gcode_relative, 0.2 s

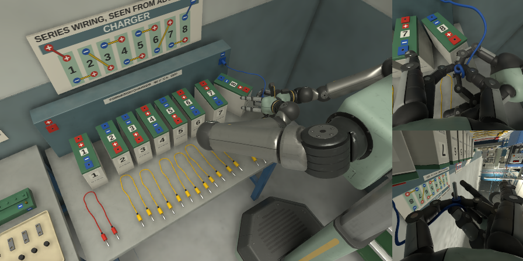R 501 4 944, 32 95 0, -95 32 -2, 11, tips 0 -17 128, 23 84 143, 0 12 130, -23 83 142. L 498 -4 952, 77 -18 -61, -28 -96 -7, 8, tips 0 15 144, 23 -83 143, 0 -11 146, -23 -81 144. Base. Camera -62 697 1918, 48 -31 -82, -52 -86 2

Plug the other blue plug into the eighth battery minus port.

T1 G91 G1 X0.0 Y0.0 Z0.0 A0.0 B0.0 C0.0 S26.9
T1 M100 (thumb) 0.0 -5.9 2.2
T1 M100 (index) 0.0 3.4 -2.6
T1 M100 (middle) 0.0 10.0 2.7
T1 M100 (ring) 0.0 5.0 -3.2
T2 G91 G1 X0.0 Y0.0 Z0.0 A0.0 B0.0 C0.0 S0.0
T2 M100 (ring) 0.0 1.2 1.1
